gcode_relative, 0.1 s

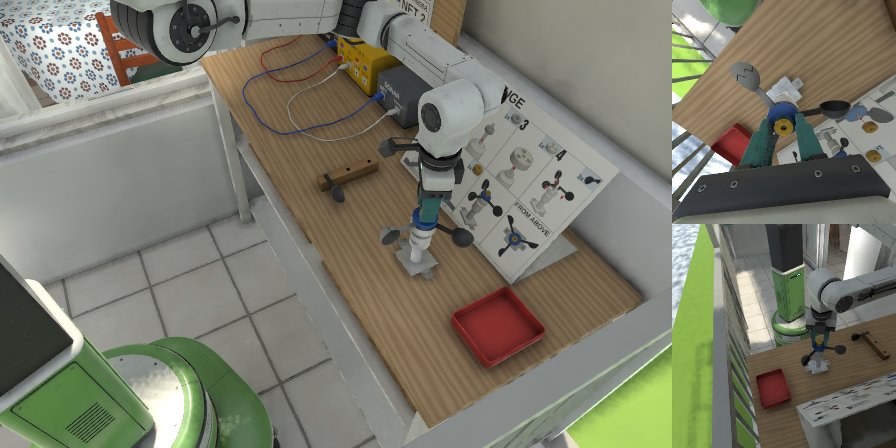R 566 -343 169, 0 0 -100, 76 65 0, 33. Base. Camera 8 -614 842, 47 42 -77, 67 -74 0

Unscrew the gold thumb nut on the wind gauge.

G91 G1 X0.6 Y-0.1 Z-0.3 A0.0 B0.0 C-12.0 S33.1
